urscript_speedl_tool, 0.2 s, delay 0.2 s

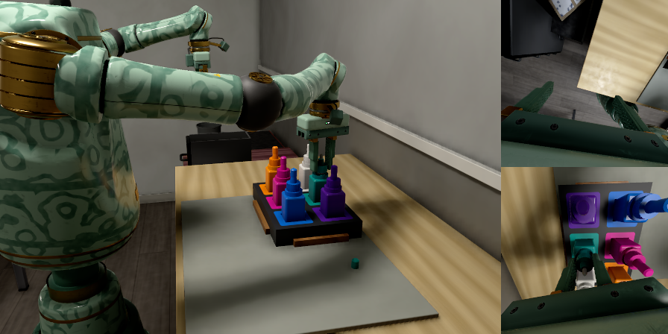R 160 314 911, 0 100 0, -93 0 -37, 29. L -159 196 1328, 1 100 0, 24 0 -97, 110. Base. Camera 449, -1 33 94, 100 2 0

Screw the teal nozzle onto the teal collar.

speedl(in_tool([0.000, 0.000, 0.000, -0.01, 0.02, 0.00]), a=5) # right
rq_move(165) # right
speedl(in_tool([0.000, 0.000, 0.000, 0.00, 0.00, 0.00]), a=5) # left
rq_move(0) # left
set_base([0.000, 0.000, 0.00])
